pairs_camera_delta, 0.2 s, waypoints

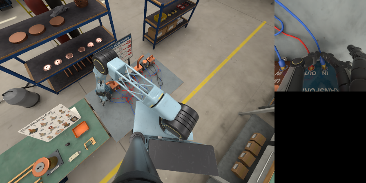R -364 97 1166, 0 38 93, -80 56 -23, 0, tips 0 -11 176, 30 95 176, 0 10 179, -30 102 174. Base. Head 5 68. Camera 1175, 0 -38 -92

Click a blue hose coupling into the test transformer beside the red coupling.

position x=-6 y=+1 z=-2 rotation rx=+0.5 ry=-1.0 rz=-1.2 thumb thumb_x=+0 thumb_y=+22 thumb_z=-12 index index_x=+0 index_y=+1 index_z=+0 middle middle_x=+0 middle_y=-33 middle_z=-19 ring ring_x=+0 ring_y=+7 ring_z=-5 | base forward=+0 left=+0 turn_left=+0.0 | head pan=-0.1 tilt=-0.1
